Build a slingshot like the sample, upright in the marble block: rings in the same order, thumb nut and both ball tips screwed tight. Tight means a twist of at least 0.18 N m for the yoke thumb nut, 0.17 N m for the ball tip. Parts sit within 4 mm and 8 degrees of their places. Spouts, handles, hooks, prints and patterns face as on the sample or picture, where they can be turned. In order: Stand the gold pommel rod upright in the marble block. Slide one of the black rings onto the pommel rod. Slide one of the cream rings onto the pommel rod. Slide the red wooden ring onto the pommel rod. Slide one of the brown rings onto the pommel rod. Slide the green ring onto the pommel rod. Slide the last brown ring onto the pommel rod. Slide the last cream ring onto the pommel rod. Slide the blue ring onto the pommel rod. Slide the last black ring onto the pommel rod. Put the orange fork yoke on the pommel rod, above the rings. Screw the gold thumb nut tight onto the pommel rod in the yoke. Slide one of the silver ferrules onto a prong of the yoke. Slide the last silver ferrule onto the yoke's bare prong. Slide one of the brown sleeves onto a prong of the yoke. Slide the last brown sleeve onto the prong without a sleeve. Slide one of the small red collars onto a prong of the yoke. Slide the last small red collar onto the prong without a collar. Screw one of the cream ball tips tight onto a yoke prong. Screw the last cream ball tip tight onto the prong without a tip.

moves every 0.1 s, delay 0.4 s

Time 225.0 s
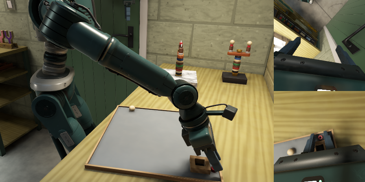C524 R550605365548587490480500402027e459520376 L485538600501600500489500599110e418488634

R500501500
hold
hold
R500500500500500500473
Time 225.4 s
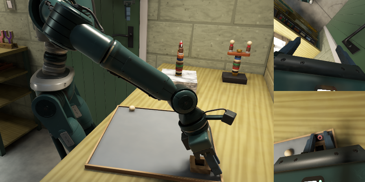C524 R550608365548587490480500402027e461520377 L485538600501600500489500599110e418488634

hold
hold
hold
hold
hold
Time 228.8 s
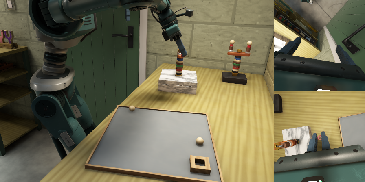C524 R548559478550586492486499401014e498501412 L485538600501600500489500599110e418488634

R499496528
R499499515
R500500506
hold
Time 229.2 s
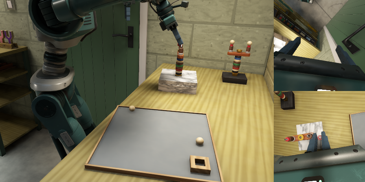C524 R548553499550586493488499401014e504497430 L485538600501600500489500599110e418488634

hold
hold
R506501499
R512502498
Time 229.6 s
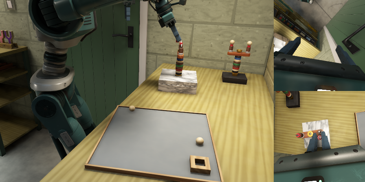C524 R548552507550586493488499401014e506497438 L485538600501600500489500599110e418488634

R512502499
R509502499
R504505500
R501507500
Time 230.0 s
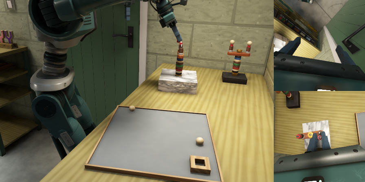C524 R549552507550586493488499401014e506497438 L485538600501600500489500599110e418488634

R500505500
hold
hold
hold
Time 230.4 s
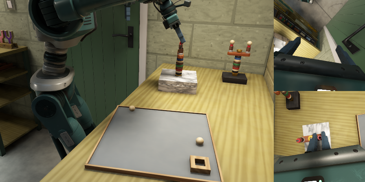C524 R552554507550586493488499401014e506498438 L485538600501600500489500599110e418488634

R499503500499500497500
R498506500499500494500
R499507500
R500507500
R501506500501500503500
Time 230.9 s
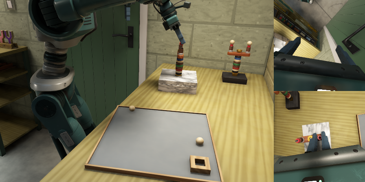C524 R552555507550586493488499401014e506499439 L485538600501600500489500599110e418488634

R501504500501500505500
R501502500500500504500
hold
hold
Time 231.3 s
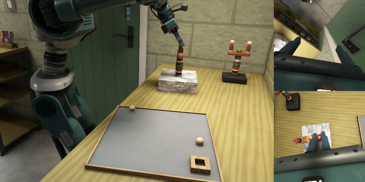C524 R552558507554584493488499401014e507500439 L485538600501600500489500599110e418488634

hold
R500501500501500500511
hold
R500501500500500500500
hold
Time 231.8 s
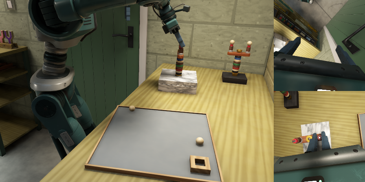C524 R552558507550586493488499401014e507501439 L485538600501600500489500599110e418488634

hold
hold
R500489498500499501500e498492498
R499480494500497501500e496487492
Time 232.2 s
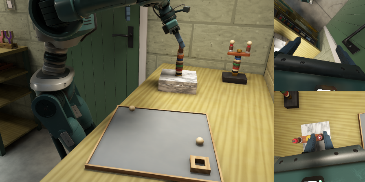C524 R552559507550586494488500401025e507501438 L485538600501600500489500599110e418488634

R495484479500492504500
R490497463500486507500
R489508454500482509500
R488516453499481509500
R489519454498481509500
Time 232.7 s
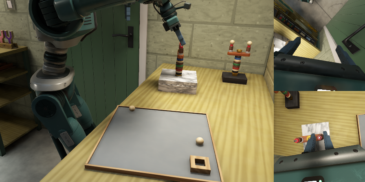C524 R552554505550587494490499401025e506498437 L486538600501600500489500599110e418488634

R490521453498481509511
R491522452498480508500
R492521453497480507500e477509468
R494520453496481507500e478508473
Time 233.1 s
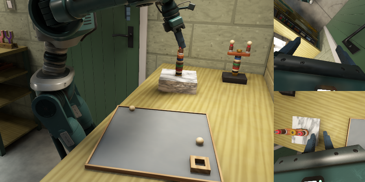C524 R547556488539592505514499401025e500501415 L485538600501600500489500599110e418488635

R496520452496481507500
R497521452495481506500
R499521452495481505500
R500521452495480505500
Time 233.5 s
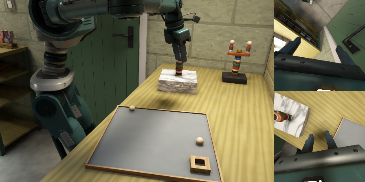C524 R543566467525596511543499410036e490507398 L485538600501600500489500599110e418488635

R501520452495480504500
R503520452495481503500
R504521452495481503500
R505521452496481503500e494503496
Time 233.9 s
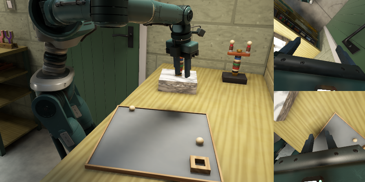C524 R541575447513599510566499425036e481512389 L485538600501600500489500599110e418488634

R507520453496481502500
R509520453496480501500
R509522454496481501500
R508525457497483500500
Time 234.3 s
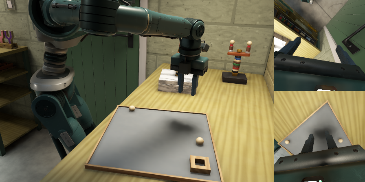C524 R542583426504600506585500447036e476515385 L485538600501600500489500599110e418488634

R507526464498485500500
R505523477499490500500
R503517490499495500500
R501509496
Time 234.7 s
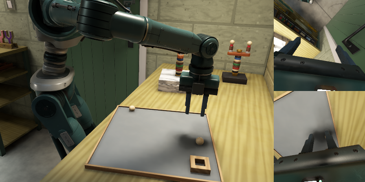C524 R545593405500600502596501473036e476518385 L485538600501600500489500599110e418488634

hold
hold
hold
R500508500
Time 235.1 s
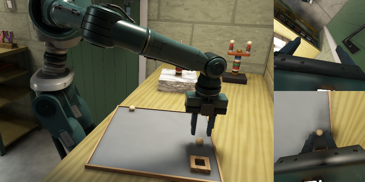C524 R547602395499600500599501488036e478522386 L486538600501600500489500599110e418488634

R500515500
R500515501
R500510500
R500506500
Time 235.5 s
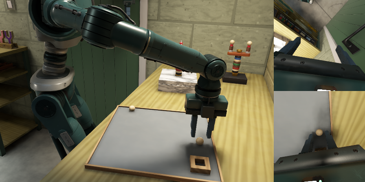C524 R547603394499600499599501488036e478522386 L485538600501600500489500599110e418488634

hold
R500500500
hold
R500499500500500500464
